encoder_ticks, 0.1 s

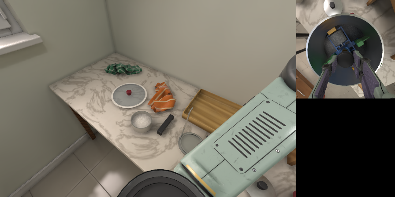R joints 36 118 84 87 62 97 -159, 281 -520 1022, 0 0 -100, 55 -84 0, 40. Torso joints 618. Base. Camera 234 19 1348, 67 17 -73, 24 -97 0
2453,3391,3005,3037,2757,3150,242,40,618,0,0,2048

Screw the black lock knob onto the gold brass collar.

2454,3384,3015,3049,2762,3142,236,31,618,0,0,2048
